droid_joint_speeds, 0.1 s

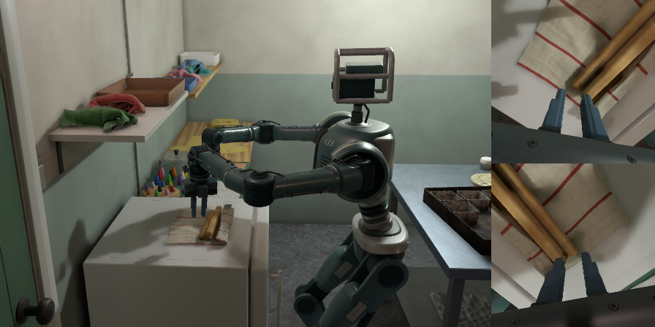R joints 84 21 -78 78 80 -95 -9, 543 -78 103, 7 3 -100, 90 -43 5, 24. L joints 88 26 -84 79 85 -91 -12, 549 119 100, 7 -3 -100, -90 -44 -5, 22. Torso joints 367. Base. Camera 280 1583 773, 7 -95 -32, -100 -8 0

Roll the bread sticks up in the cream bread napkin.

[-0.05, 0.29, 0.07, 0.64, -0.11, 0.01, 0.92, 0.78, 0.01, 0.27, 0.03, 0.62, -0.14, 0.00, 0.93, 0.77, 0.000, 0.000, 0.000, 0.00]
